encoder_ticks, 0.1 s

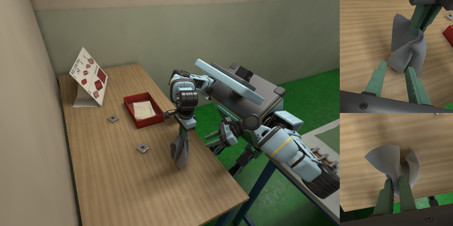R joints 149 0 -86 62 109 -104 71, 541 31 1016, 0 0 -100, -11 -99 0, 11. L joints 144 57 -76 136 -98 68 -130, 467 128 1022, 61 -46 -65, -60 -80 1, 34. Torso joints 268. Base. Camera 993 531 1688, -46 -62 -63, -83 55 6
3743,2053,1073,2757,3289,860,2861,11,3688,2694,1182,3592,935,2823,573,34,268,0,0,2048

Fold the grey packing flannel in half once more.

3743,2052,1073,2756,3289,860,2860,6,3659,2705,1183,3606,892,2770,556,34,268,0,0,2048
